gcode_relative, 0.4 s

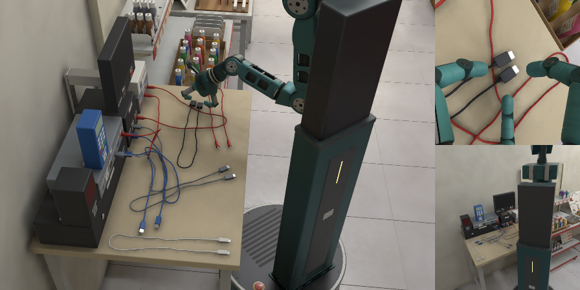R 402 154 56, 51 -3 -86, -21 -97 -9, 56, tips 0 -37 142, 31 18 142, -31 18 142. Base. Camera -850 950 1220, 59 -42 -69, -57 -82 1

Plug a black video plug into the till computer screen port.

G91 G1 X2.1 Y1.4 Z-14.3 A1.7 B5.4 C1.4 S56.4
